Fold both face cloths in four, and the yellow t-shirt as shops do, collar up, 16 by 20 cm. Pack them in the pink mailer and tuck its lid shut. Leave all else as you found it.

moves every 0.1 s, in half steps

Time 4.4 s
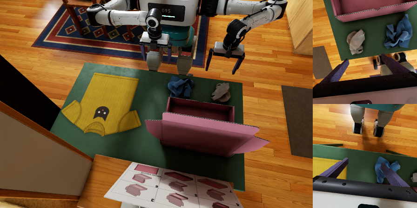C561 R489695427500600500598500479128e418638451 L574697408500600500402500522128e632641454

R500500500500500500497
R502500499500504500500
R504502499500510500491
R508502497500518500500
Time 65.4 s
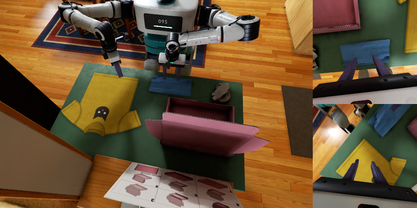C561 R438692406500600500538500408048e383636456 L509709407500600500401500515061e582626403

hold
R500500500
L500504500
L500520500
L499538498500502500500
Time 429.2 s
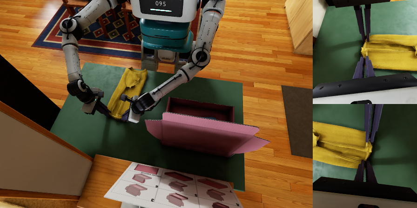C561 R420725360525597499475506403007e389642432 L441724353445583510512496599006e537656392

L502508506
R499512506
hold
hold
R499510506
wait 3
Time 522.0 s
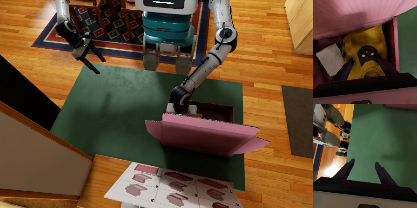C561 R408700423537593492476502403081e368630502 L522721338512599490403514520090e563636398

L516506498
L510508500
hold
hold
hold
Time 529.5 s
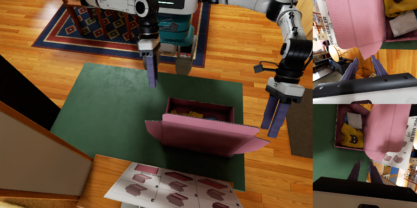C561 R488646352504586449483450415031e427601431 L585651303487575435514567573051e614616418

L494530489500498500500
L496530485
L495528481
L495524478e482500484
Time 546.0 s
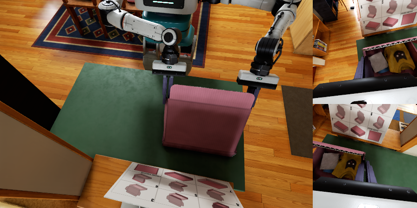C561 R500670344491581442401498513007e444618424 L580672330489581442402502521002e628623432

R516510498498516491505 L488510502502488509504
R508508497499512496505 L494510502502492506500
R502504499500506497505
hold
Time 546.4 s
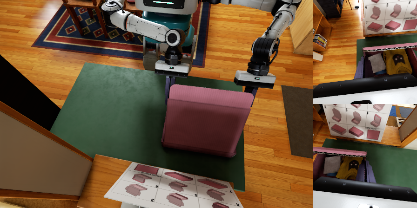C561 R502671344489581442402502521004e446618424 L579673330490580441401498514002e628624432

hold
hold
hold
hold
R500502497500504497500 L497506500504498502500e495494494
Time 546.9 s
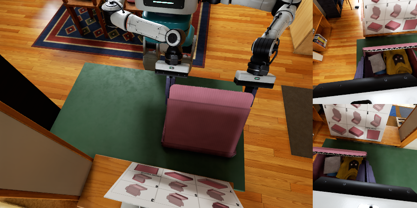C561 R502671344489581442402502521002e446618424 L579673330490580441401498514002e628624432

R502502496499508496500 L494506499504494505500e495492494
R505502496499514493500 L493506501506488508500
R506502495500518490500 L492506499507484509500
R508502497498520488500 L490506500506482511500
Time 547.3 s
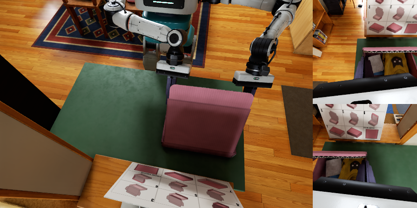C561 R503671344488581443405507530002e449619424 L578673330491581442400493505002e627622431

R508504497497522490500 L490506500506482511500
R508502494498522488500 L490506500507482512500
R508502494498520488500 L489504499506480513500
R506502495497520490500 L489506499504480512500
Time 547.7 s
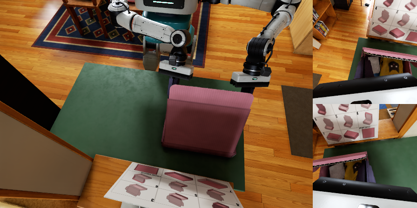C561 R505671343486581444411514543002e453619424 L576672330493581442401486491002e625622429

R506502495497520490500 L492506499504482512500
R508502494498520488500 L492504499504484512500
R505502493497518490500 L493504498506486511500
R503502495499512493500 L493504498505488509500
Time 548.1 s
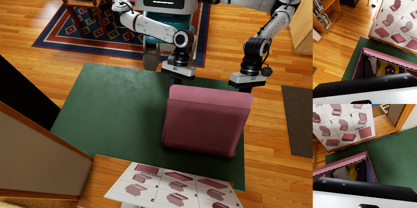C561 R506671342484582444419522555002e457620425 L575672330495581442405479478002e624622427

R502502496499506496500 L496504498503492508500
hold
hold
R500502500501496502500 L502506499502506499500
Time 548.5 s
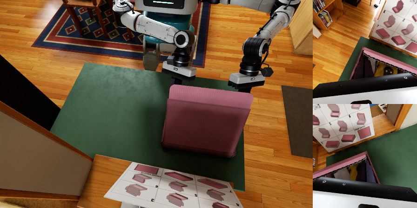C561 R506671342484582445422524558002e457620425 L574672330496582443407476473002e624622427

R498502501501492504500 L503506500502512496500
R497502502502484509500 L506506501501518492500
R495502504503478513500 L508506501498524488500
R492504503503474513500 L510506500500528487500
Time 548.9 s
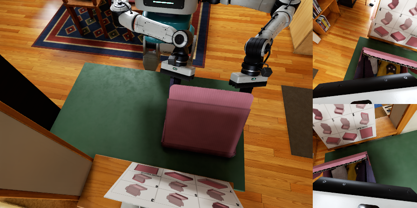C561 R505671343485581444415518549002e455620424 L575673330494582442403482484002e625622428

R492502503503474513500 L510506500499528486500
R492502503504474515500 L510506500499528486500
R492502503504474515500 L510506500499526486500
R491502502503476513500 L510504500498524488500
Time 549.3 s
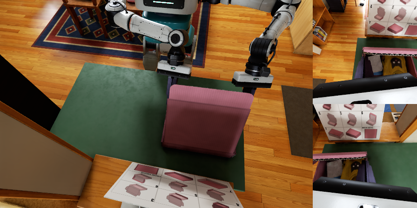C561 R503671344488581443405507531002e449619424 L578673330491581443400493505002e626623430

R494502502503480510500 L507504499498522488500e503492508
R496502501502484509500e490492500 L506504501498516491500
R497502500502490506500 L503504500501512494500
hold
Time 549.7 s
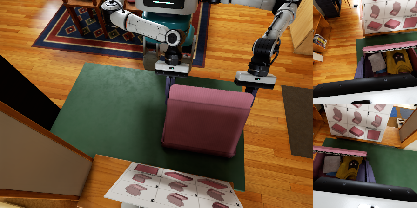C561 R502671344489581442402501519002e446617424 L579673330490581443401500517002e627621431

R500502500 L500504500
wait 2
R500502500500500500510
R500502500500500500507
hold
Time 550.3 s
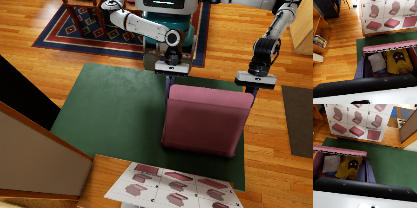C561 R502671344489581442402500518002e446618424 L579673330490581443402500518002e627621432

hold
hold
R502500499
R502500499500500500509
hold
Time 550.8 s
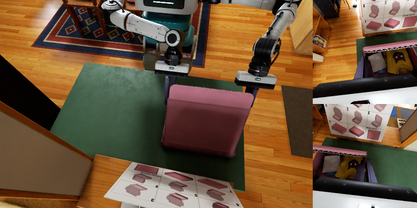C561 R502671344489581442402500519009e446618424 L579673330490581443402500518002e627621432

hold
hold
hold
hold
R500500500500500500509
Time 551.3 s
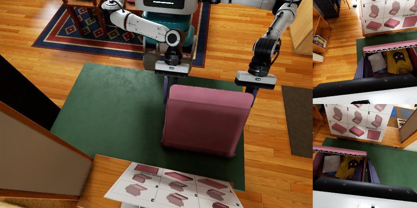C561 R502671344489581442402500519018e446618424 L579673330490581443402500518002e627621432

R496500501
R491500502502498499509
R490500503
R491502502
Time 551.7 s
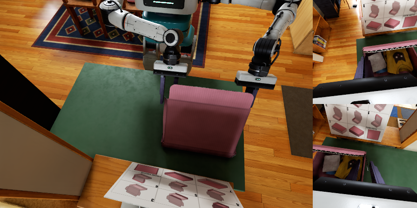C561 R501671345490581442402501518036e444617424 L579673330490581443402500518002e627621432

R496502501501500502500
hold
R500500500
hold
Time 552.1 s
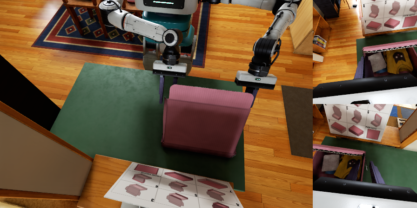C561 R500671345490581443402500518036e444617424 L579673330490581443402500518002e627621432

R500494503
R502484512
R505470522
R506458531498500501500 L499502498
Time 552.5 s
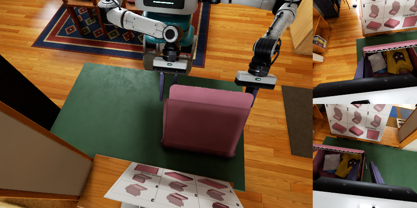C561 R501668348490581443402500517036e443615425 L579673330490581443402500518002e627621432

R505458532
R504468528 L498500497503500500500
R498482520503498495500 L499500496504502499500
R486496514508496488500 L498498494506502498500
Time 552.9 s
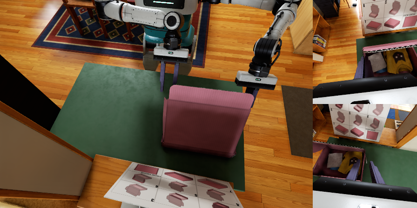C561 R501660354491581442401501517036e440611426 L579672329490582444402500518002e626621430

R470504511515492483500 L498498491509502498500
R460510511516490482500 L497496490509502498500
R457512511515492480500 L498496488509502498500
R459514512515492480500 L498496488509504498500
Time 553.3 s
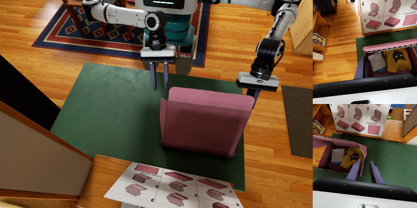C561 R493662356505587451402513512036e426615427 L579671328490585449402501519002e623619427

R466514509516492482500 L498496488508504497500
R480518503516492482500 L498496488508502497500
R493522498516494482500 L498496488507502499500
R498532494518496481500 L498496488507502499500
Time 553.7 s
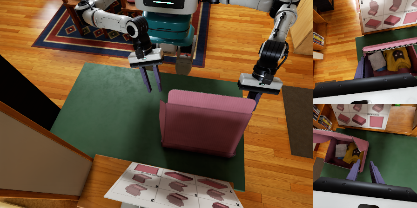C561 R489666357521590463404525508036e418620429 L579669325491588454402501522002e619617423

R501540494518498481500 L498496488506504498500
R501548492516498482500 L500498490506504498500
R503552488516498482500 L500498490506502498500
R504556489516498482500 L498498488506502498500
